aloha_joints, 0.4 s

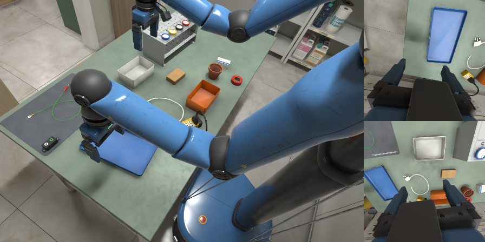R joints -12 35 75 0 -111 12, 618 -99 1070, 0 0 -100, 0 -100 0, 94. L joints 12 11 104 0 -115 -12, 481 302 1021, 0 0 -100, 0 -100 0, 94. Torso joints 828. Base. Camera 219 504 1584, 18 -55 -81, -87 -47 13
[0.212, 0.192, 1.817, 0.000, -2.007, -0.212, 1.00, -0.214, 0.614, 1.317, 0.000, -1.931, 0.213, 1.00, 0.828, 0.000, 0.000, 0.000]

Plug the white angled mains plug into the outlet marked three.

[0.212, 0.189, 1.815, 0.000, -2.004, -0.212, 1.00, -0.214, 0.611, 1.315, 0.000, -1.927, 0.213, 1.00, 0.789, 0.000, 0.000, 0.000]
